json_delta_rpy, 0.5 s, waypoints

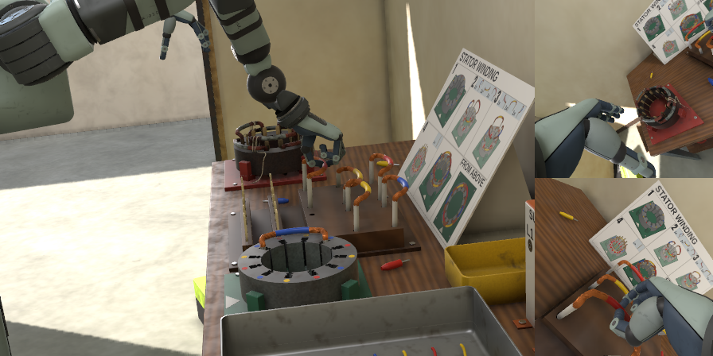R 562 -151 100, 0 2 -100, 95 -32 -1, 0, tips 15 29 90, 16 45 91, 6 36 56, -9 34 51. L 425 235 297, 1 0 -100, -100 0 -1, 81, tips 13 10 103, 18 -89 104, 3 -89 105, -11 -90 102. Base. Camera -48 -1507 574, 32 89 -31, 92 -37 -10

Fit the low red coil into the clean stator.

{"right": {"position": {"x": -11.8, "y": -34.0, "z": 93.5}, "rotation": {"roll": 0.1, "pitch": 0.5, "yaw": 0.0}, "thumb": {"thumb_x": 2.0, "thumb_y": 16.1, "thumb_z": -9.5}, "index": {"index_x": 3.4, "index_y": -14.0, "index_z": -9.7}, "middle": {"middle_x": 0.0, "middle_y": 1.0, "middle_z": -2.5}, "ring": {"ring_x": 0.0, "ring_y": 1.8, "ring_z": -3.6}}, "left": {"position": {"x": -0.4, "y": 0.0, "z": 0.1}, "rotation": {"roll": -0.1, "pitch": 0.6, "yaw": 0.0}}, "base": {"forward": -0.1, "left": -0.3, "turn_left": 0.0}}
